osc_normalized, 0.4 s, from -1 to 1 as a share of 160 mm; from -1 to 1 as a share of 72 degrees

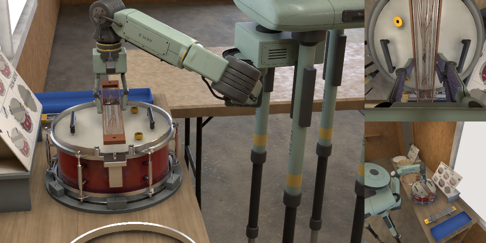R 632 100 1041, 0 0 -100, 99 -11 0, 51. Base. Camera 826 1581 1658, -23 -88 -41, -97 25 1

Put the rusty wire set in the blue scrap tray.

[0.002, -0.223, 0.006, 0.000, 0.001, -0.091, 0.29, 0.000, 0.000, 0.000]
